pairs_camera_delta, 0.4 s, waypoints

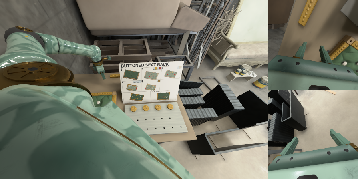R 398 788 448, 71 22 67, 10 91 -40, 110. L -253 -115 738, 1 59 81, 38 75 -54, 46. Base. Head 43 54. Camera 1478, 0 -58 -81

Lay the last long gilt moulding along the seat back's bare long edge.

R: position x=+0 y=+0 z=+0 | L: position x=-12 y=-20 z=+17 rotation rx=+0.2 ry=+4.8 rz=+7.1 | base forward=+0 left=+0 turn_left=+0.0
